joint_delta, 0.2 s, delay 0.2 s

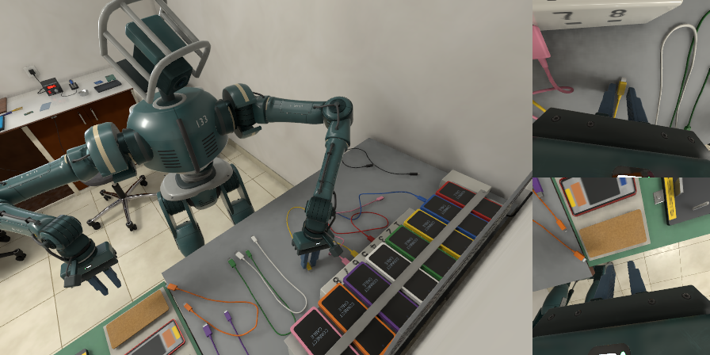R joints 49 89 -52 135 82 -81 39, 332 -329 119, 17 4 -99, 14 -99 -1, 23. L joints 96 45 -120 97 97 -52 40, 487 197 17, 8 -21 -97, -13 -97 20, 21. Torso joints 381. Base. Camera 852 -43 766, -70 27 -66, 44 89 -10

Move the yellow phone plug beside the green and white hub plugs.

L499500500502498501502490 B500500500
